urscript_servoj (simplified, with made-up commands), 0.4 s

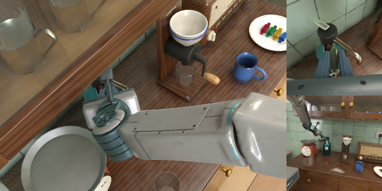R joints -40 27 54 113 78 -42 107, 220 589 1128, 47 66 -58, 82 -58 0, 17. Torso joints 562. Camera -23 233 1742, 39 39 -84, 63 -78 -7
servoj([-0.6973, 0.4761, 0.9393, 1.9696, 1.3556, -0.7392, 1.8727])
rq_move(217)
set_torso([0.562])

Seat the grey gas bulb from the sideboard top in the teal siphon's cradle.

servoj([-0.7483, 0.5419, 0.9168, 1.9388, 1.2935, -0.7747, 1.9091])
rq_move(255)
